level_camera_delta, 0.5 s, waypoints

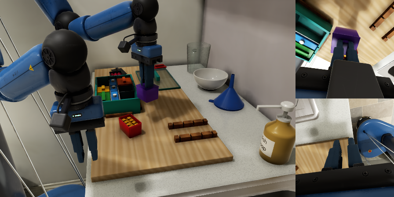R -136 333 400, 5 100 -3, -98 4 -18, 17. L -7 292 692, 1 100 0, 60 -1 -80, 10. Base. Camera 445, -1 45 89, 100 2 0

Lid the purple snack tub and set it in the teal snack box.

R501501500500500500500 L435499606491414492490
